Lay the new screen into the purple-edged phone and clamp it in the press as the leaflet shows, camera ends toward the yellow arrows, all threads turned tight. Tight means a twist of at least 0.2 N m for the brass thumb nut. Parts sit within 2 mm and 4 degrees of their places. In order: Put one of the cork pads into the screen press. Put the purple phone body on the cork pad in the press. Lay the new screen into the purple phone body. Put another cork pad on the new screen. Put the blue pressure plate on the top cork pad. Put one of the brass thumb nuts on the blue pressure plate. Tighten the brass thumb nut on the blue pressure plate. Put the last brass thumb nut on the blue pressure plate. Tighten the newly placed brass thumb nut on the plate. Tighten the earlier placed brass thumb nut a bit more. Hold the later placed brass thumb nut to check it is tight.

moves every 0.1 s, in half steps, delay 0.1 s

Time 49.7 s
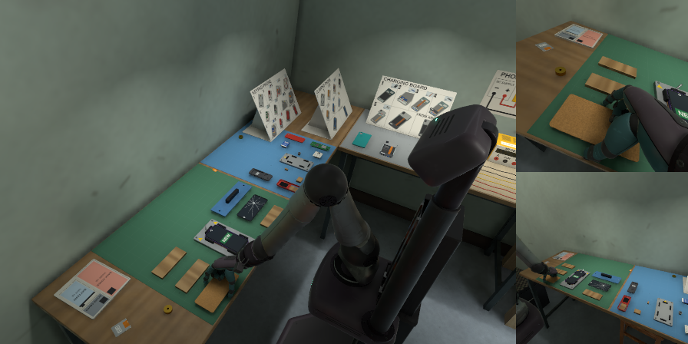C538 R479752402480592467413499550056t515498624i515595625m506543574r490540566l479539560e546626390

Rt500505500i500495500
Rt500505500i500495500
Rt500505500i500495500
Rt500501500i500499500
Rt500505500i500495500m500500499r500500499l500500499
Ri500494501m500500497r500500497l500500497
R502486503500504500500t500507500i501493500
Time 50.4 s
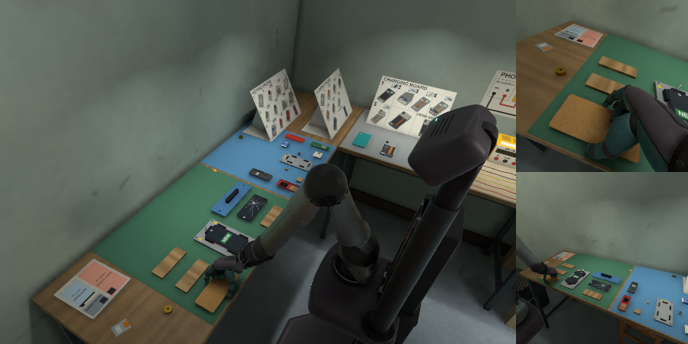C538 R479752402480592467413499550048t515504624i515590625m506543573r490540565l479539559e546626390

R504464509500508500500m500500497r500500497l501500497
R505448521498518501500m500500497r500500497
R507442537500532500500m500500497l500500498
R508452556500548500500
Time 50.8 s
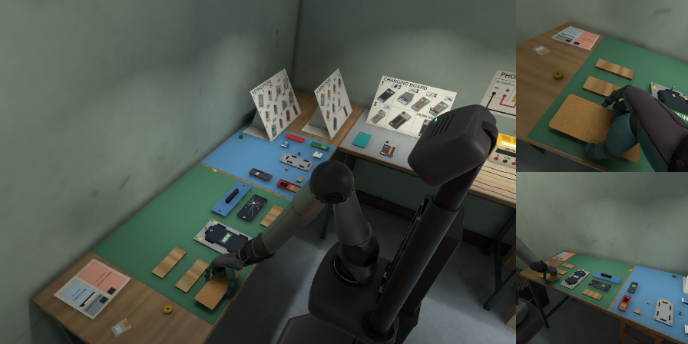C538 R479747404478592468417499555048t515504624i516589625m506543569r490540561l479540556e553622391

R510464569499562498500m500501498r500501498l500501498
R513476579499572498500
R512484585500576500500
R511490586501578502500
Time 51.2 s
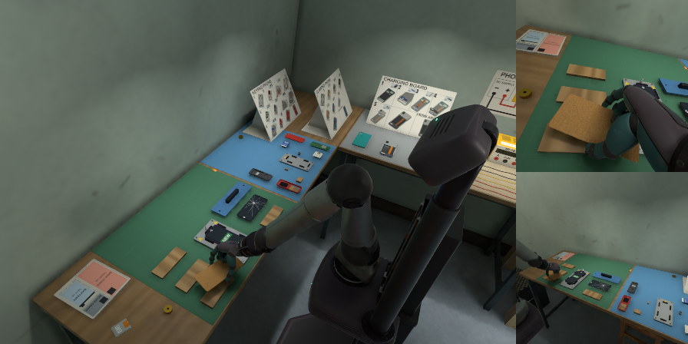C538 R480741416469592477440500580048t515504624i516589625m506544567r490541559l478541554e558623379

R508494586501578502500
R508494586501580502500
R508496586503580500500e454606385
R508498586503580500500e442614406
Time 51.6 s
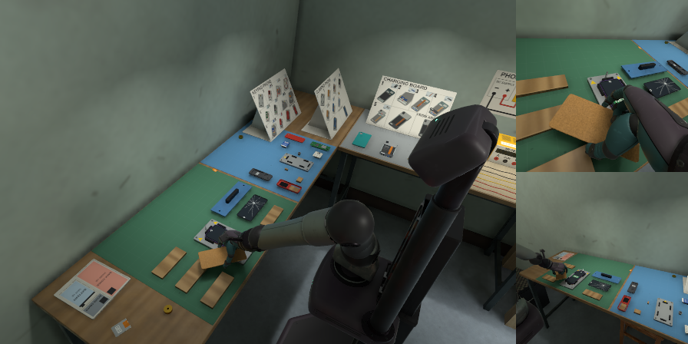C538 R482740431462592492481500598048t515504624i516589625m506544567r490541559l479541553e553637358

R509500587503580500500e431616429
R509504585502576499500e423614452
R508508579500570500500
R505518565500558500500
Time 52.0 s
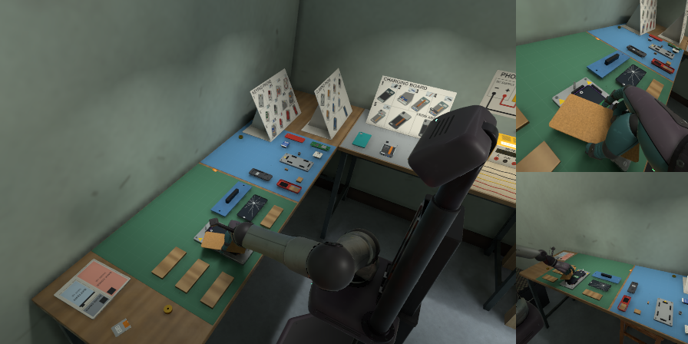C538 R483741445463592510525500597048t515504624i516589625m506544567r490541559l479541553e541655349

R505528551500546500500
R505528534502530499500
R506520518t501507501i499494501r500501499
hold
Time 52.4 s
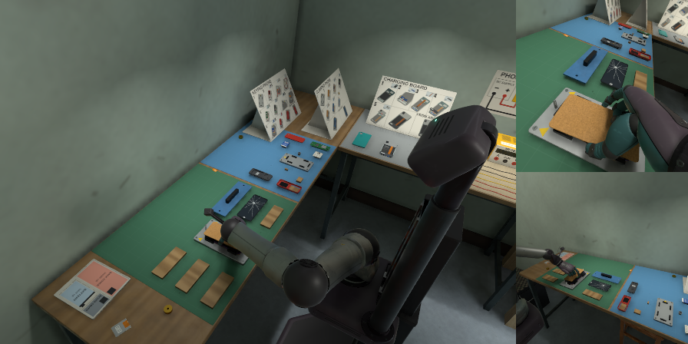C538 R483745454467592519549499587048t515504624i516589625m506544567r490541559l479541553e533665350

hold
hold
hold
R500502500498498501500
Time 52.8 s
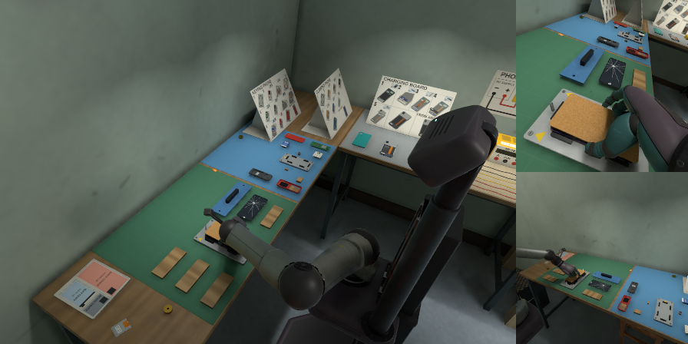C538 R483746454467592520550499587048t516504625i514590626m506544567r490541559l479541553e532665350

R498506501498496501500
R500514503
R501518502
R503514500
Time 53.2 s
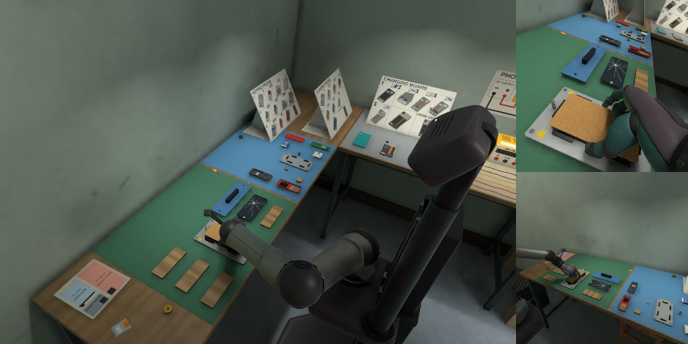C538 R483747454467592519548500587048t516504625i514590626m506544567r490541559l479541553e532665350

R503508500
hold
hold
Rt499506500i501493500
hold
